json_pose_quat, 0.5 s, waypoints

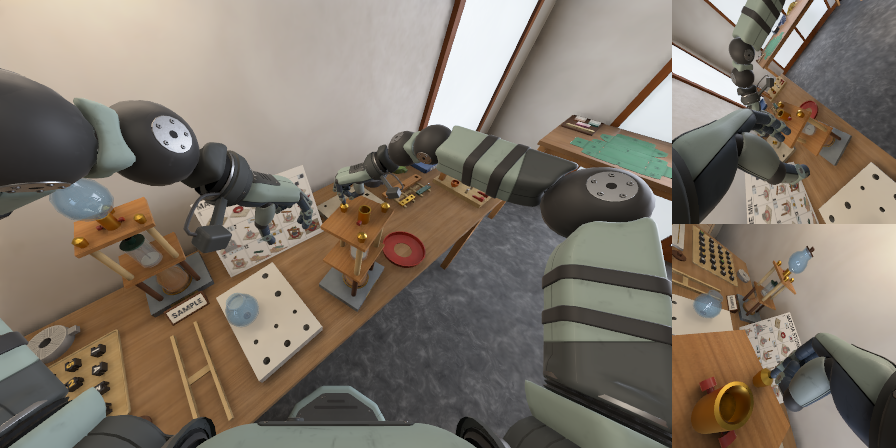R 569 -20 376, 5 16 -99, 19 97 17, 0, tips 17 37 68, 15 37 103, 5 36 63, -9 34 55. L 361 79 502, 0 0 -100, -62 78 0, 46, tips 13 -10 105, 20 -68 105, 5 -69 105, -8 -34 55. Base. Head 0 49. Camera 127 1 781, 66 0 -75, 0 -100 0
{"right": {"position": [0.569, -0.020, 0.376], "rotation": [0.018, 0.095, 0.992, 0.085], "gripper": 0.000, "thumb": [0.017, 0.037, 0.068], "index": [0.015, 0.037, 0.103], "middle": [0.005, 0.036, 0.063], "ring": [-0.009, 0.034, 0.055]}, "left": {"position": [0.361, 0.079, 0.502], "rotation": [0.002, -0.330, 0.944, 0.000], "gripper": 0.046, "thumb": [0.013, -0.010, 0.105], "index": [0.020, -0.068, 0.105], "middle": [0.005, -0.069, 0.105], "ring": [-0.008, -0.034, 0.055]}, "base": [0.000, 0.000, 0.000], "head": [-0.001, 0.849]}

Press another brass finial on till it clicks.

{"right": {"position": [0.570, -0.023, 0.383], "rotation": [0.009, 0.098, 0.992, 0.073], "index": [0.015, 0.039, 0.104], "ring": [-0.009, 0.033, 0.056]}, "left": {"position": [0.365, 0.079, 0.501], "rotation": [0.001, -0.330, 0.944, 0.001], "gripper": 0.047, "thumb": [0.013, -0.009, 0.105], "middle": [0.005, -0.068, 0.105]}}
